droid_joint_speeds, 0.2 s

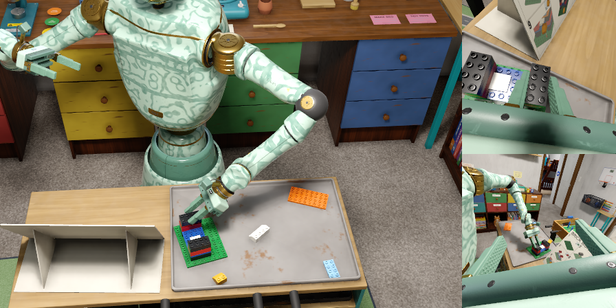R joints 56 42 -18 117 -78 80 -80, 416 -114 475, -7 99 -11, 91 11 39, 110. L joints 92 80 -129 116 25 -2 -138, 433 299 88, 55 -52 -66, -68 -73 0, 30. Torso joints 282. Base. Camera 1378 903 1490, -63 -31 -71, -47 88 2

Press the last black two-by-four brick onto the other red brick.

[0.00, 0.00, 0.00, 0.00, 0.00, 0.00, 0.00, 0.00, -0.19, -0.01, 0.18, -0.02, -0.07, 0.00, 0.05, 0.81, 0.000, 0.000, 0.000, 0.00]
